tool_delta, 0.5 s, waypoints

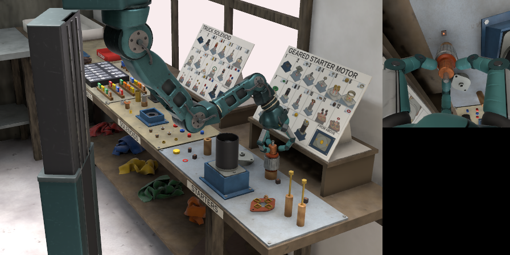R 275 845 1738, 1 100 0, -96 1 27, 38, tips 0 -27 136, 24 14 137, -24 14 136. Base. Camera 951, 0 40 92, 100 0 0

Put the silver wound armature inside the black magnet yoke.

R500500500500500500483t500508500i492494500m508496500 B500500501
